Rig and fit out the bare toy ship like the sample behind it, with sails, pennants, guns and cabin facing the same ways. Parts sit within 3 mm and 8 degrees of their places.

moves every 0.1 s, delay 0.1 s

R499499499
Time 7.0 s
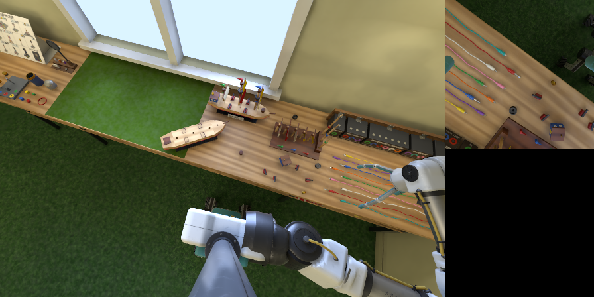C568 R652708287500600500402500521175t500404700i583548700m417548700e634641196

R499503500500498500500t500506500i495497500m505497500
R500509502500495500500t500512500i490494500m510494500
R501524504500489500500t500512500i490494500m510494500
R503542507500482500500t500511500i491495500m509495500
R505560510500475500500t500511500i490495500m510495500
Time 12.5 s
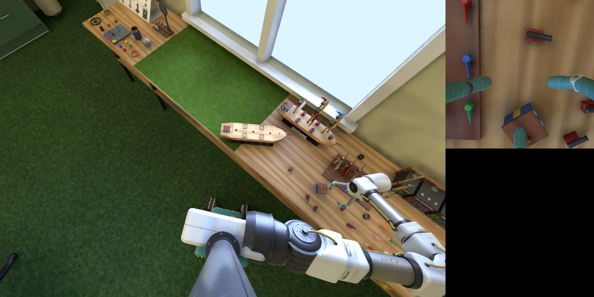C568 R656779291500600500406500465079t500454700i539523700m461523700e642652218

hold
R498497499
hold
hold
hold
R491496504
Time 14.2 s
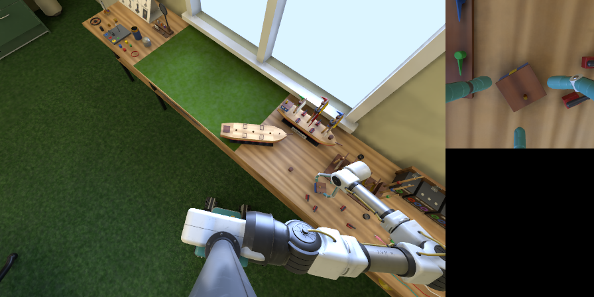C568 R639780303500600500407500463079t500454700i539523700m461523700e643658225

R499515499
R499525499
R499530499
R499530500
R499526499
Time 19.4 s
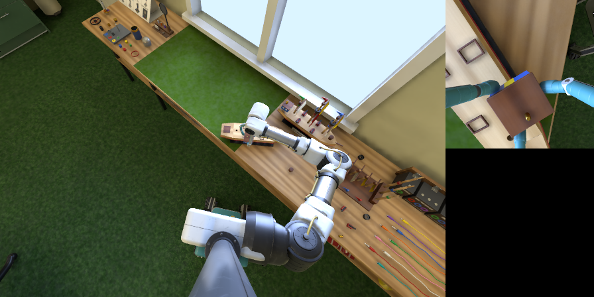C568 R533766372496600504408498461058t500465700i529517699m469519700e605688305

R430499543502500501500
R434504540
R449510530
R465513520
R482511510
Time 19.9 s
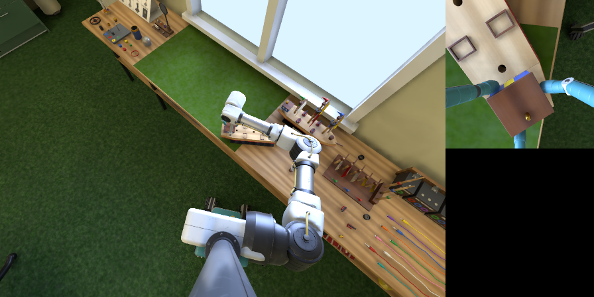C569 R508768387495600505408498460058t500465700i529517699m469519700e580688320

hold
R498502501
hold
hold
hold
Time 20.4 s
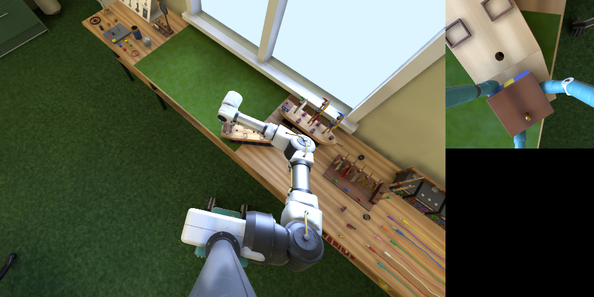C569 R506770389495600506408498460058t500465700i529517699m469519700e575690321

hold
hold
R499500499
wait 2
R499500499492499500500
R499501499485498500500
R498502499485498501500
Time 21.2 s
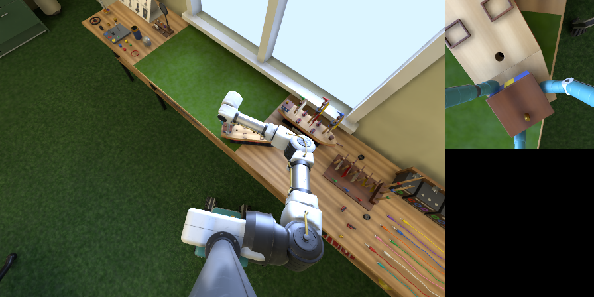C569 R506771389495600505408497460058t500465700i529517699m469519700e574690322

R497503499
hold
R499501499
hold
R498500501
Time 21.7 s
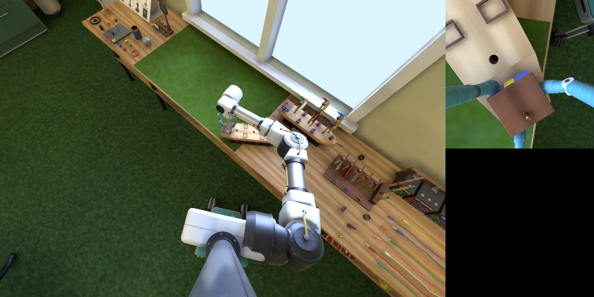C569 R505772388494599491409491460058t500465700i529517699m469519700e568688324

hold
R497499501
R498500501499500498500
R498501500498500498500
R498502500497500497500
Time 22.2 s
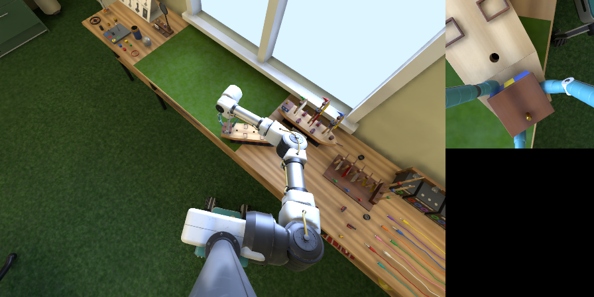C569 R505772389494599491409491459058t500465700i530517699m469519700e567688324

R497502500497500497500
R498501500498500497500
R499501499498500498500
R499500499
R500500499499500499500
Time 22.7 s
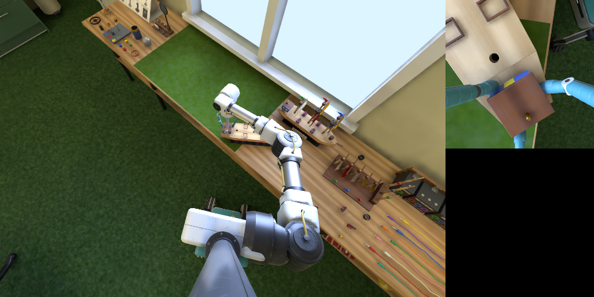C569 R505773389498599488409493460058t500465700i530517699m469519700e562687325

R499499499
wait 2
Rm501499500
Rt500501500m500501500
Rt500499500i501501500m499501500
Rt500498500i502501500m498501500
Rt500497500i503502500m497501500
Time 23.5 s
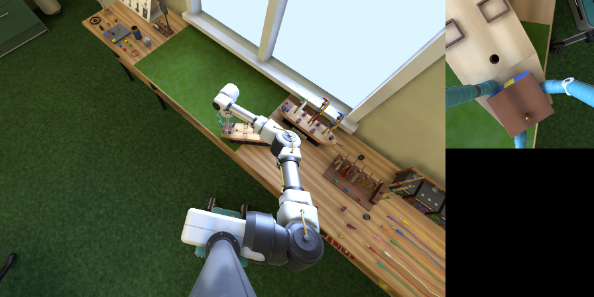C569 R505773389499599487409494460058t500465700i530517699m469520700e561687325

Rt500495500i504502500m496502500
Rt500494500i505503500m496502500
Rt500496500m497501500
Ri503502500
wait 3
R499494499
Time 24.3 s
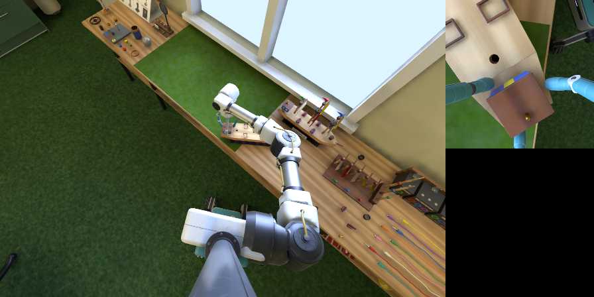C569 R505773389499599487409494460072t500458700i536521699m464521700e561687325

R499486499
R500474499
R501464498
R511461492501501500500
R527467482501502500500e544489495
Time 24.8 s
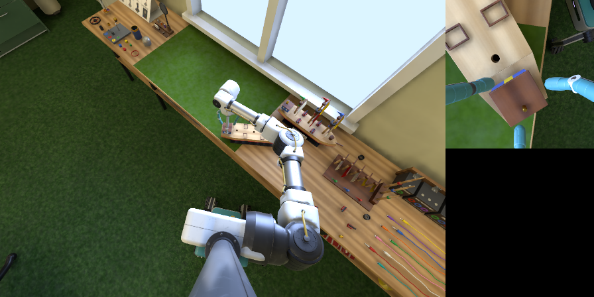C569 R505767389499599487409494460072t500458700i536521699m464521700e563685326

R544478471502503499500e563495485
R559489463502504499500
R566498458502505499500
R568504456502505499500
R568508456501505499500
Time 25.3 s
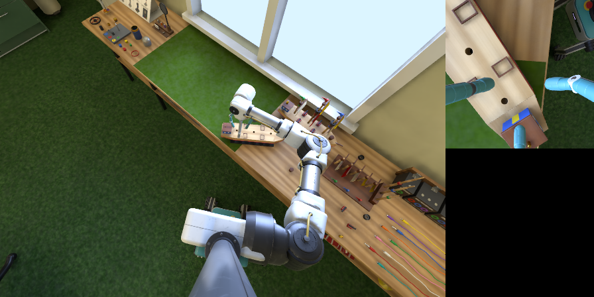C569 R525759377499600491407496464072t500458700i536521699m464521700e587683319

R568510456501505499500
R568512456502506499500
R568513456502506499500e559498446
R567514456502505499500
R567514456502505499500
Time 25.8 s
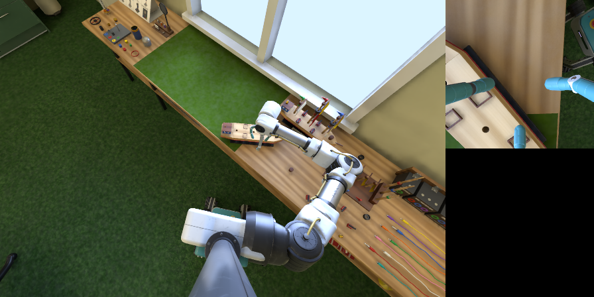C568 R552764360499600494404498471072t500458700i536521699m464521700e613686300

R567516456502505499500
R567517456502505499500
R567519457502505499500
R566521458502505499500
R564524459502505499500
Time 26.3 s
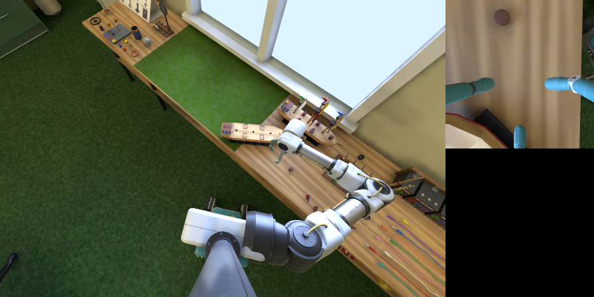C568 R579771344500600497402499478072t500458700i536521699m464521700e631683276

R561528460502505500500
R551529467502504500500
R536528477
R519521487501502499500
R507513494
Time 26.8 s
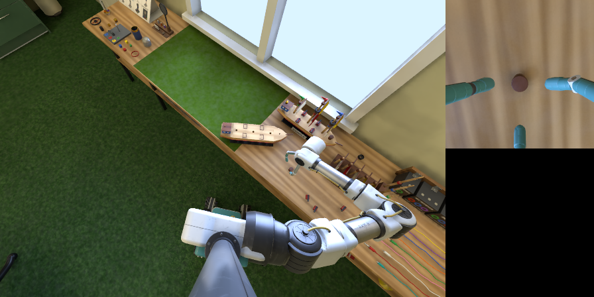C568 R599781332499600499401499483072t500458700i536521699m464521700e639679255

hold
hold
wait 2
R498503499t500506500i495497500m505497500
R497509498t500512500i491494500m510494500e499501502
R496517498t500512500i490494500m511494500
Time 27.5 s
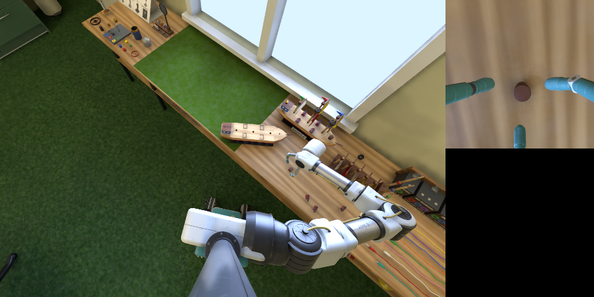C568 R601785331500600500401500484072t500458700i536521699m464521700e639680254

R497522499t500512500i490494500m511494500
R497522499t500506500i496498500m505497500
R498519499t500505500i496498500m504497500
R499512498t500503499i497499500m503498499
R499506499t500507498i493496498m508495498
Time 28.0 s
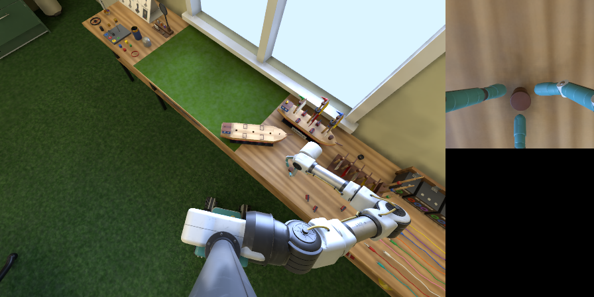C568 R600793330500600500401500484040t500475700i524514699m477513700e637683256

Rt500501500i500500501m501499500
Rt500498501i500500501m499501501
Rt500496501i502501501m496502501
hold
hold
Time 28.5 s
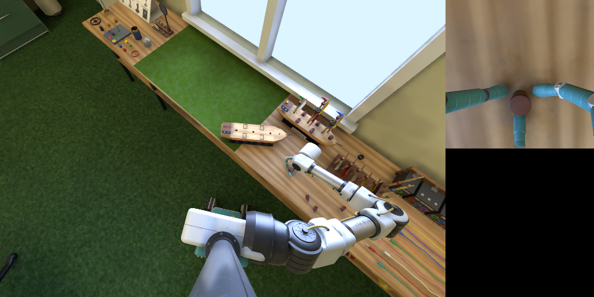C568 R601795330500600500401500484035t500477700i522513700m480512700e637684256

Rt500503500i497498500m503498500
Rt500505500i496497500m505498500
Rt500505500
Rt500505500i496498500m505498500
Rt500505500i496498500m504497500
Rt500501500i499500500m500499500
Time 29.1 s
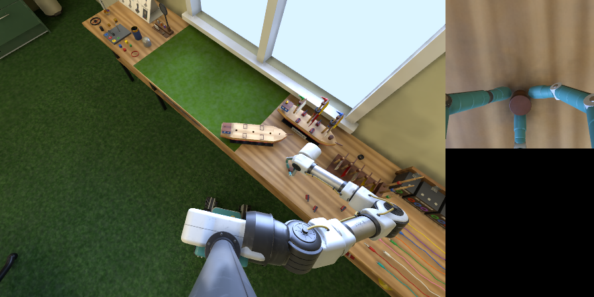C568 R601795330500600500401500484024t500482700i516509699m485509700e637684256

Rt500505498i494497498m506496498
Rt500506498i492496497m508496497
hold
Ri494496498
Rm506496498
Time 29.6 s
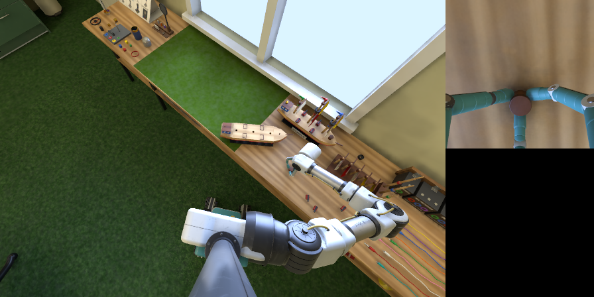C568 R601795330500600500401500484017t500486699i513508699m487508699e637684256

hold
hold
R498491500
R497481504
R494467516
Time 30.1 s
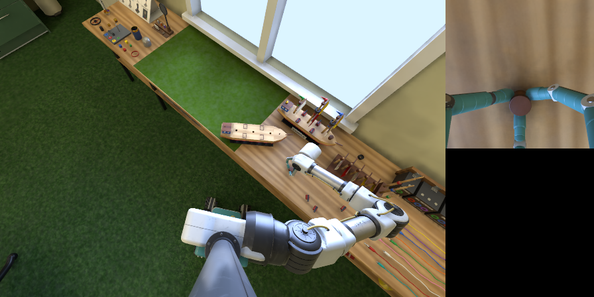C568 R600794330500600500401500484017t500486699i514508699m487508699e637683256

R489457530i493498498
R484453544
R480453556500500501500
R479457562e485497549
R478461566501500501500
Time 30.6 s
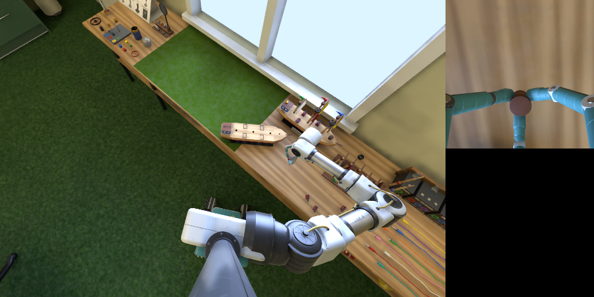C568 R596778345500600500401500484017t500486699i513508699m487507699e636681264

R477465568i494496499m507496498
R476470569
R477478566
R479489560501500500500
R484502543
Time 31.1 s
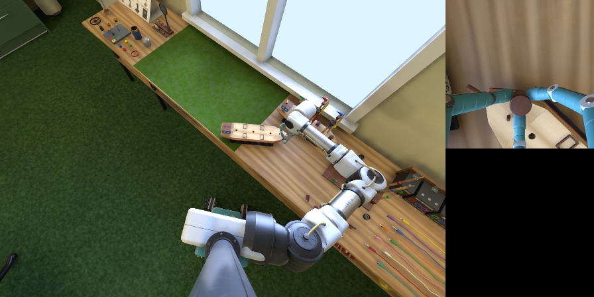C568 R587766372499600500401499484017t500486699i513508699m487507699e626681286

R490510526
R495510511
hold
hold
R499500499501500499500
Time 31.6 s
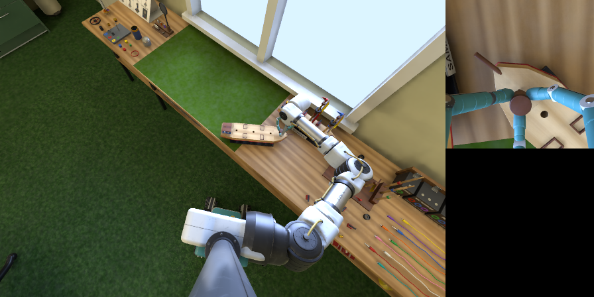C568 R585769381499600501401499484017t500486699i513508700m487507699e618683295

hold
R499499499
hold
R499501500500500501500
R500505500499500501500
R500508500
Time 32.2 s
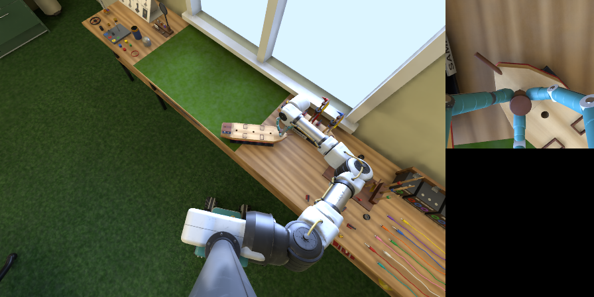C568 R585769381499600502401500484017t500486699i513508700m487507699e618683295

R499510500499500501500
R499510500
R499510499
R498508499
Rt500502500i495498498m505497498
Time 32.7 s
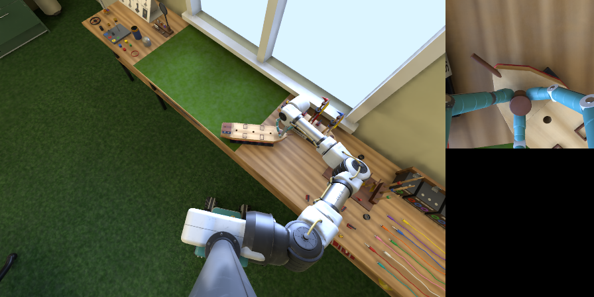C568 R585773381498600500401498484017t500486699i513508700m487508699e617685296

hold
hold
hold
Rt500502499i498499499m503499499
Rt500500499i500500501m500500501
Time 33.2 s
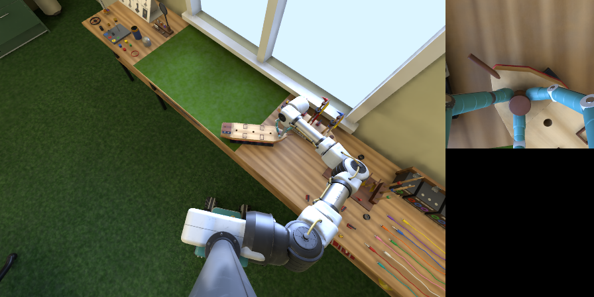C568 R584775381498600500401498484018t500485699i513508699m487507699e617686296

Rt500499500i501500500m499500500
Rt500498500i501501500m499501500
Rt500497500i502501499m498501499
Rt500497500i503502500m497502500
Rt500494500i505503500m495503500
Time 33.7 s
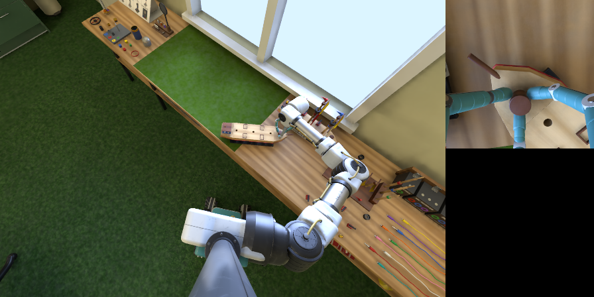C568 R584775381498600500401498484023t500482699i515509699m485509699e617686296

hold
hold
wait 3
R499493499
R499485499
R501475495500501500500e508487497
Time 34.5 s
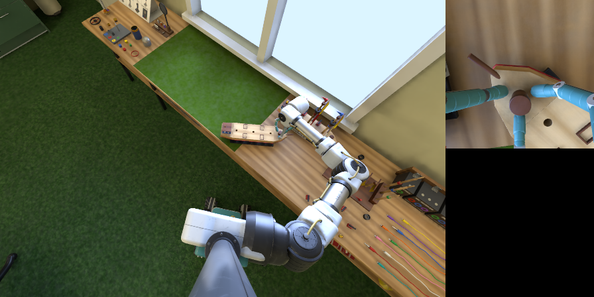C568 R585775381498600500401498484033t500477699i520511699m480511699e617685295

R504469487500503500500
R510470471500508500500
R519477451499514500500
R525487435499518500500
R529496425499521499500
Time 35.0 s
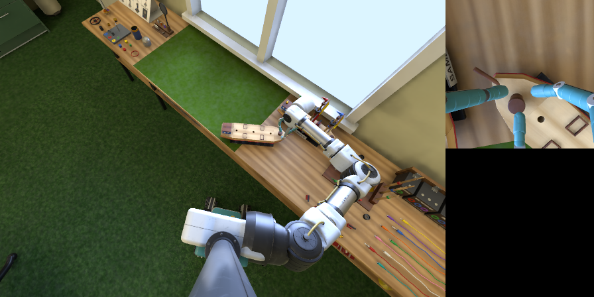C569 R588765374498600501400498491033t500477699i520511699m480511699e624681289

R530502421499522499500
R530506420499522499500
R530509420499522500500
R530511420499522500500
R529513420499522500500
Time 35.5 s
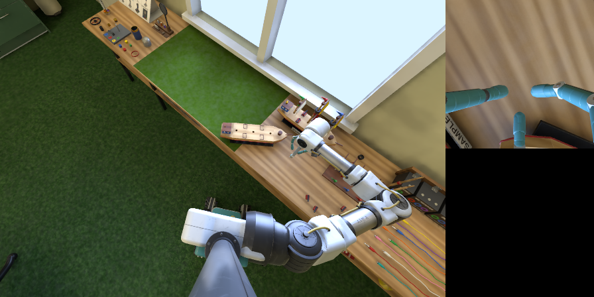C568 R600766344499600501402499521033t500477699i520511699m480511699e638677261

R529514421499522500500
R529516422499522500500
R529518422499522499500
R528522424499522499500
R526527428500520499500
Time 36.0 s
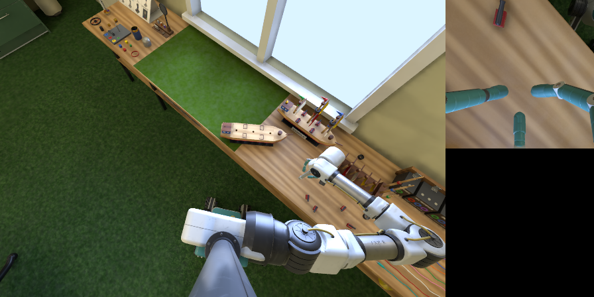C568 R612772313499600500413499550033t500477699i520511699m480511699e643665234

R522529441500517500500
R515529458500511500500
R508523476500506500500
hold
hold
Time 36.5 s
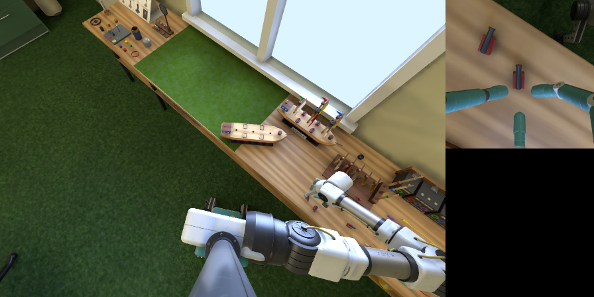C568 R620784292500600500426500567033t500477699i520511699m480511699e643656222

hold
hold
hold
R498504499t500501500i497499499m502499499
R497509498t500505499i493496498m507496498
R497516498499501500500t500501500i498499500m502499500
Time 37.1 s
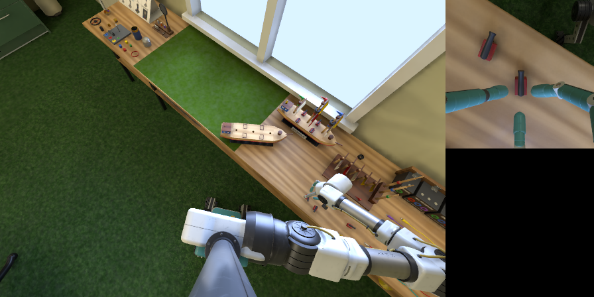C568 R621785291500600500426500567033t500477699i520511699m480511699e643657222

R498520498i502501501m498501501
R498521499
R498518499t500499501
R498511499
R498505499
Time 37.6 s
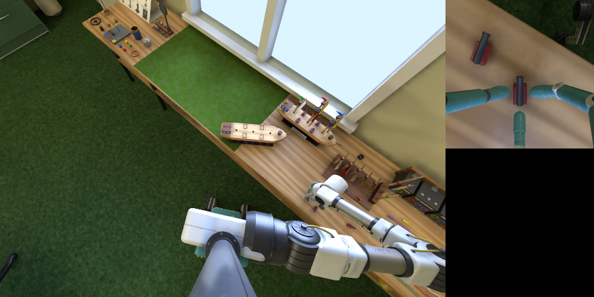C568 R620793291500600499427500568031t500478699i519511699m481511699e643661224

R499501499
hold
hold
Rt500504500i498499500m502499500
Rt500506500i496497500m504498500
Rt500506500m504498500
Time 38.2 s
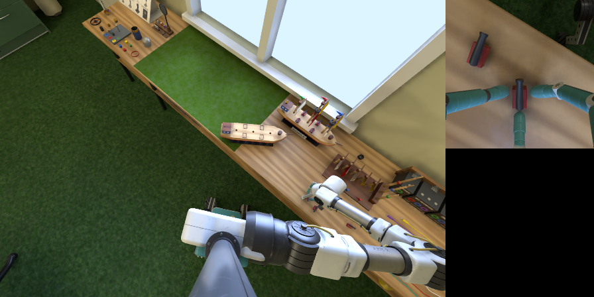C568 R620795290500600499427500568031t500478700i519511699m481511699e643662225

Rt500505500i496497500m504498500
Ri496498500m504498500
Rt500504499i495497499m504498499
Rt500506498i493496497m505497498
Rt500505498i495496497m504498498
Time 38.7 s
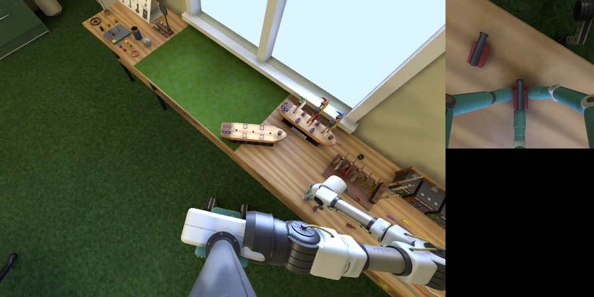C568 R620795290500600499427500568020t500485700i515509700m486508700e643662225

Rt500503499m503499499
Rt500503499i497495499m501500500
Ri497495499
hold
hold
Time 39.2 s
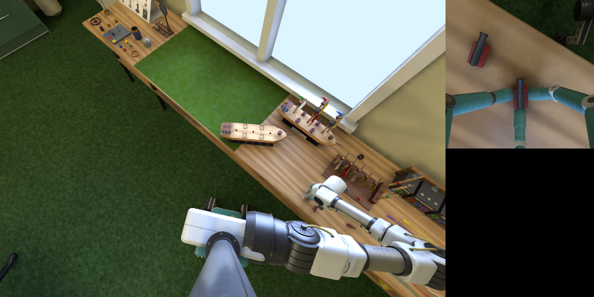C568 R620795290500600499427500568018t500485699i514509699m487508699e643662225

R497490502
R494481507
R484470522501499500500
R472465537501498501500
R461465552501498502500
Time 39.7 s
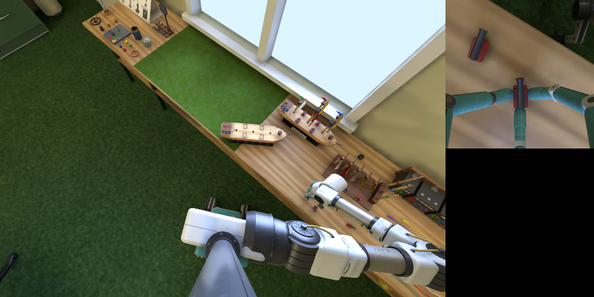C568 R619790293500600499427500568018t500485699i514509699m488508699e643661225

R455467559501498502500e500522538
R453471564501498502500
R452474566501498502500
R451477566501498503500
R450479566501498503500
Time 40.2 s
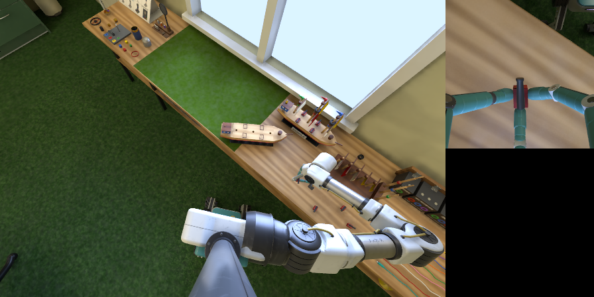C568 R602778316497600501425497566018t500485699i514509699m488508699e642670240

R450480567502497503500
R450481567
R450482567502497502500
R450483567502498502500e472515565
R450485568503498503500
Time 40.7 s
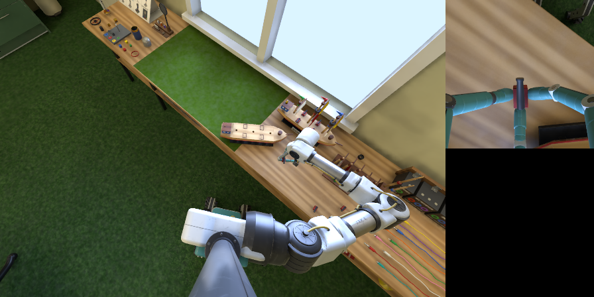C568 R583771342493600502423493563018t500485699i514509699m488508699e636681265

R450488568503498503500
R450494566
R453500562502498502500t500504498i496494498m499500500
R463508547
R475513531
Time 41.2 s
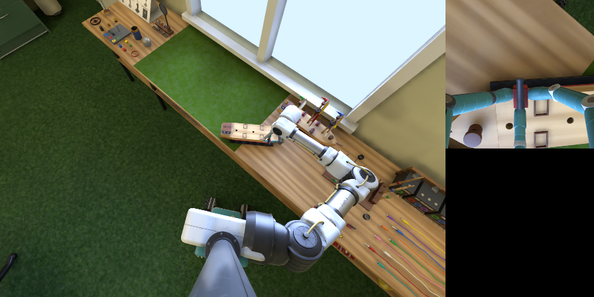C568 R563767369490599504421489561018t500485699i514509699m487508699e621686290

R487512515t500504499i496495498m502498499
hold
hold
hold
Ri496494498m501500500
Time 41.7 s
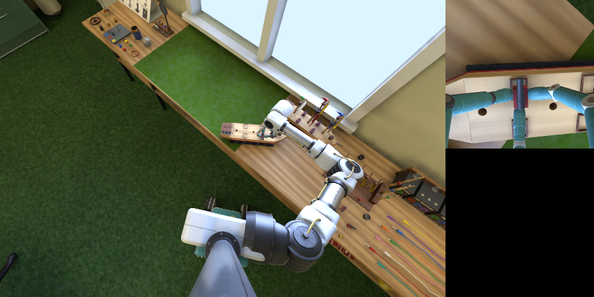C568 R558771377489599505421488560018t500485699i514508699m487507698e615689296

hold
R499500499
R498502499499501500500
R498503498498502500500
R498504499
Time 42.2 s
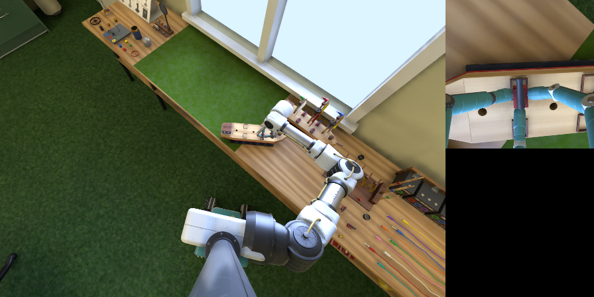C568 R558772377489599505421488560018t500485699i514508699m487507699e614689296

R499504499
Ri495494498m502499499
R500501498
Ri494494498
R500499497
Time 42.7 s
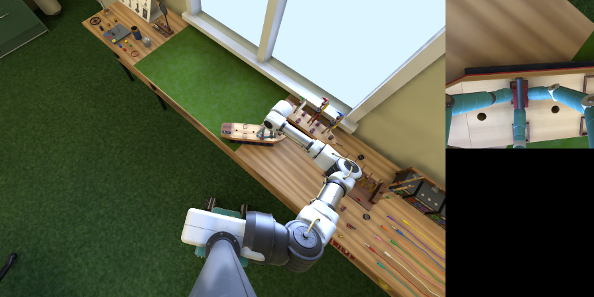C568 R557773377489599504422489562018t500485699i514508699m488507698e614690297

R500499497
R500500498499500499500
R498500500497500496500
R497501501495500494500
R496501502494500493500
